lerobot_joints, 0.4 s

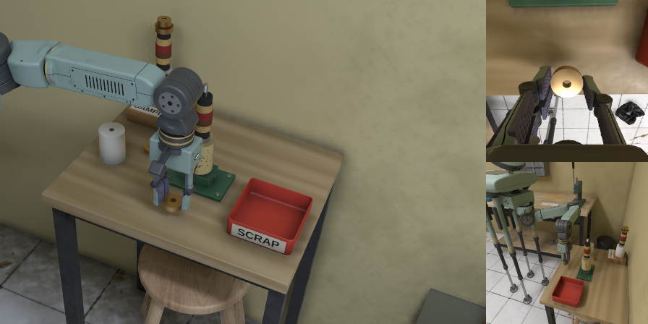R joints -45 97 82 117 80 94 93, 643 -106 65, 0 1 -100, 25 -97 0, 40. Torso joints 561. Camera -56 -686 920, 66 41 -64, 59 -80 10
{"j1.pos": -44.7, "j2.pos": 97.2, "j3.pos": 81.8, "j4.pos": 116.9, "j5.pos": 80.2, "j6.pos": 94.3, "j7.pos": 92.6, "grip.pos": 33, "t1.pos": 560.6}

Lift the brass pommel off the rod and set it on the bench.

{"j1.pos": -44.9, "j2.pos": 94.6, "j3.pos": 86.2, "j4.pos": 118.2, "j5.pos": 84.6, "j6.pos": 91.3, "j7.pos": 92.4, "grip.pos": 26, "t1.pos": 560.8}
